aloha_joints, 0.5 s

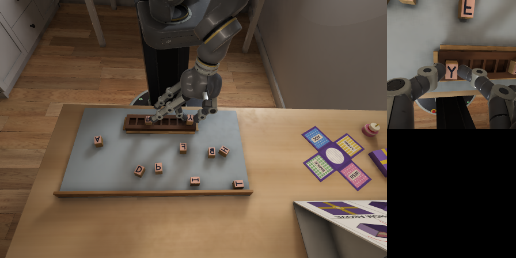R joints -70 37 -75 137 36 41 54, 442 -21 860, 9 -18 -98, -23 -96 16, 16, tips 0 -21 175, 30 114 166, 0 19 178, -30 106 171. Torso joints 695. Camera 824 -160 1406, -51 20 -84, 27 96 7
[-1.228, 0.640, -1.306, 2.388, 0.623, 0.715, 0.943, 0.11, 0.000, -0.021, 0.175, 0.030, 0.114, 0.166, 0.000, 0.019, 0.178, -0.030, 0.106, 0.171, 0.695]

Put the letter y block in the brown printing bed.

[-1.191, 0.570, -1.275, 2.429, 0.715, 0.621, 0.889, 0.01, 0.000, -0.017, 0.174, 0.030, 0.115, 0.166, 0.000, 0.013, 0.176, -0.030, 0.106, 0.170, 0.695]
